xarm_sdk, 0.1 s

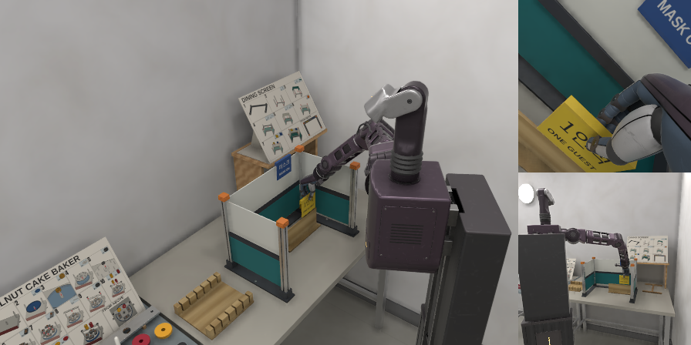R 330 -617 174, 1 0 -100, 91 -42 0, 6, tips 13 31 105, 17 50 105, 4 49 105, -10 48 102, -23 46 91. Base. Camera 173 879 1157, 20 -85 -50, -98 -19 -7
arm.set_servo_cartesian([329.7, -616.6, 173.5, 179.7, -0.1, 65.0])
arm.set_gripper_position(66)
arm.move_thumb(13.3, 30.5, 104.5)
arm.move_index(17.5, 49.5, 105.4)
arm.move_middle(3.7, 49.3, 104.8)
arm.move_ring(-10.1, 48.0, 102.2)
arm.move_little(-22.5, 46.3, 91.2)
base.move(0.0, 0.0, 0.0)

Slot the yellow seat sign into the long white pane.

arm.set_servo_cartesian([329.4, -617.4, 195.6, 179.7, -0.1, 65.0])
arm.set_gripper_position(0)
arm.move_thumb(14.3, 45.7, 99.3)
arm.move_index(17.2, 40.3, 102.1)
arm.move_middle(3.8, 46.4, 103.6)
arm.move_ring(-9.9, 45.9, 101.2)
arm.move_little(-22.6, 45.4, 91.5)
